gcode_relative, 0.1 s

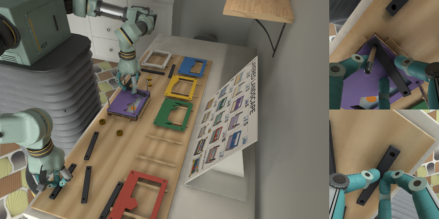R 366 -435 847, 0 0 -100, -100 -1 0, 3, tips 0 -16 145, 6 4 146, -4 4 146. L 412 41 877, 0 0 -100, 28 96 0, 36, tips 0 26 147, 22 -13 147, -22 -13 147. Base. Camera 770 -735 1499, -19 73 -66, 96 28 3

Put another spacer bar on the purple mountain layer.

T1 G91 G1 X0.0 Y0.0 Z0.0 A0.0 B0.0 C0.0 S24.8
T2 G91 G1 X0.0 Y0.0 Z0.0 A0.0 B0.0 C0.0 S24.3
